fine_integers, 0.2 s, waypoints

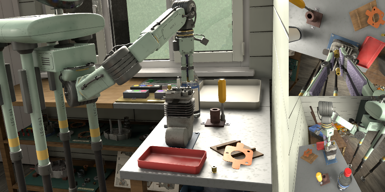R 558 253 254, 0 0 -100, 67 -74 0, 12. Base. Camera 1313 -813 536, -65 71 -26, 75 66 -8
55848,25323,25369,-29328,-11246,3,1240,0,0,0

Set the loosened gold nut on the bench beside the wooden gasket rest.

58974,22845,26097,-30012,-9299,4,863,-9,0,0
